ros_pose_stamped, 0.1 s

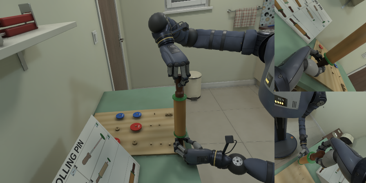R 437 15 338, 0 0 -100, -55 83 -1, 18, tips 15 29 124, 24 62 126, 6 62 125, -10 40 62, -20 39 56. L 436 18 61, 56 -82 -5, -83 -56 -2, 18, tips 15 -28 124, 23 -61 125, 6 -61 125, -10 -43 56, -22 -42 50. Base. Camera 447 639 629, 21 -87 -45, -98 -17 -11
right_pose: {position: {x: 0.4366, y: 0.0146, z: 0.3380}, orientation: {x: -0.288, y: 0.958, z: -0.002, w: 0.002}}
right_gripper: {position: 0.0180}
right_thumb: {thumb_x: 0.0153, thumb_y: 0.0287, thumb_z: 0.1244}
right_index: {index_x: 0.0242, index_y: 0.0618, index_z: 0.1257}
right_middle: {middle_x: 0.0059, middle_y: 0.0616, middle_z: 0.1251}
right_ring: {ring_x: -0.0095, ring_y: 0.0404, ring_z: 0.0620}
right_little: {little_x: -0.0205, little_y: 0.0391, little_z: 0.0560}
left_pose: {position: {x: 0.4356, y: 0.0178, z: 0.0615}, orientation: {x: 0.638, y: -0.346, z: 0.612, w: 0.314}}
left_gripper: {position: 0.0183}
left_thumb: {thumb_x: 0.0155, thumb_y: -0.0280, thumb_z: 0.1242}
left_index: {index_x: 0.0233, index_y: -0.0611, index_z: 0.1252}
left_middle: {middle_x: 0.0064, middle_y: -0.0615, middle_z: 0.1254}
left_ring: {ring_x: -0.0104, ring_y: -0.0431, ring_z: 0.0556}
left_little: {little_x: -0.0222, little_y: -0.0419, little_z: 0.0504}
base: {forward: 0.0000, left: 0.0000, turn_left: 0.000}

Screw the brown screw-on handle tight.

right_pose: {position: {x: 0.4369, y: 0.0147, z: 0.3381}, orientation: {x: -0.217, y: 0.976, z: -0.002, w: 0.002}}
right_gripper: {position: 0.0029}
right_thumb: {thumb_x: 0.0163, thumb_y: 0.0437, thumb_z: 0.1204}
right_index: {index_x: 0.0228, index_y: 0.0539, index_z: 0.1230}
right_middle: {middle_x: 0.0059, middle_y: 0.0560, middle_z: 0.1223}
right_ring: {ring_x: -0.0095, ring_y: 0.0404, ring_z: 0.0590}
right_little: {little_x: -0.0200, little_y: 0.0398, little_z: 0.0543}
left_pose: {position: {x: 0.4360, y: 0.0184, z: 0.0591}, orientation: {x: 0.640, y: -0.347, z: 0.610, w: 0.313}}
left_gripper: {position: 0.0034}
left_thumb: {thumb_x: 0.0135, thumb_y: -0.0450, thumb_z: 0.1192}
left_index: {index_x: 0.0218, index_y: -0.0521, index_z: 0.1222}
left_middle: {middle_x: 0.0056, middle_y: -0.0523, middle_z: 0.1214}
left_ring: {ring_x: -0.0106, ring_y: -0.0434, ring_z: 0.0555}
left_little: {little_x: -0.0218, little_y: -0.0419, little_z: 0.0503}
